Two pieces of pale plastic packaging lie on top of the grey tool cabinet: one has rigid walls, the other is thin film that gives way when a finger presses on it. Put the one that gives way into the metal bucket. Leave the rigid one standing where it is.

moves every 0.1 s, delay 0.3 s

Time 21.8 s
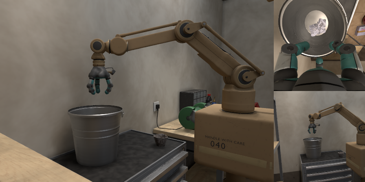C505 R455514496499600500537500407056t500461619i533519620m467519619e562441499

hold
hold
hold
hold
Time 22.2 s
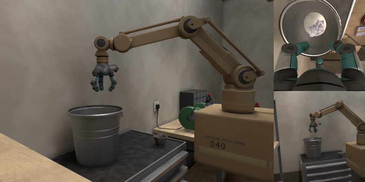C505 R459511496500600500537500407056t500461619i533519620m467519619e565437499

hold
hold
hold
hold
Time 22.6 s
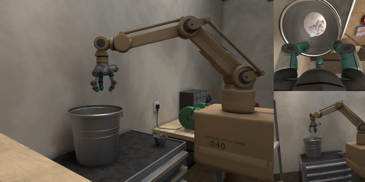C505 R459511496500600500537500407056t500461619i533519620m467519619e565437499

hold
hold
hold
hold
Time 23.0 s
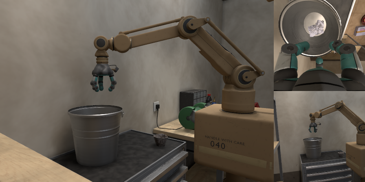C505 R459512496500600500537500407056t500461619i533519620m467519619e565437499

done
